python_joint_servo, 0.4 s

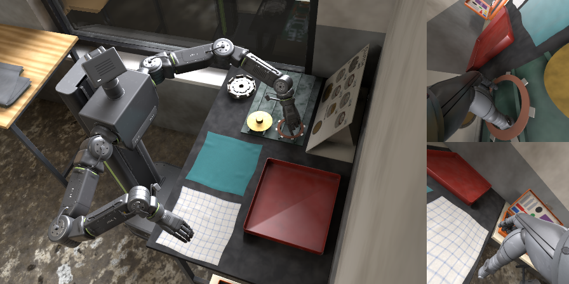R joints 38 78 -22 126 68 -81 40, 460 -332 173, 0 0 -100, 100 0 0, 81, tips 13 -10 103, 18 89 104, 3 90 105, -11 90 102, -24 88 86. L joints 87 47 -104 59 127 -46 -65, 645 310 24, 12 7 -99, -53 85 0, 45, tips 14 0 105, 13 -80 107, 5 -37 63, -8 -34 56, -18 -33 50. Torso joints 637. Base. Camera 949 -679 1422, -35 47 -81, 90 42 -14
right.servo_j([0.662, 1.359, -0.381, 2.194, 1.182, -1.409, 0.697])
right.gripper.move(0.081)
right.move_thumb(0.013, -0.010, 0.103)
right.move_index(0.018, 0.089, 0.104)
right.move_middle(0.003, 0.090, 0.105)
right.move_ring(-0.011, 0.090, 0.102)
right.move_little(-0.024, 0.088, 0.086)
left.servo_j([1.513, 0.820, -1.820, 1.036, 2.210, -0.803, -1.129])
left.gripper.move(0.045)
left.move_thumb(0.014, 0.000, 0.105)
left.move_index(0.013, -0.080, 0.107)
left.move_middle(0.005, -0.037, 0.063)
left.move_ring(-0.008, -0.034, 0.056)
left.move_little(-0.018, -0.033, 0.050)
torso.move(0.637)
base.move(0.000, 0.000, 0.000)

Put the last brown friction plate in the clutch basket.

right.servo_j([0.663, 1.360, -0.380, 2.196, 1.184, -1.411, 0.698])
left.servo_j([1.653, 0.923, -1.886, 1.185, 2.199, -0.848, -1.070])
left.gripper.move(0.074)
left.move_thumb(0.016, 0.018, 0.099)
left.move_index(0.013, -0.104, 0.095)
left.move_middle(0.005, -0.037, 0.062)
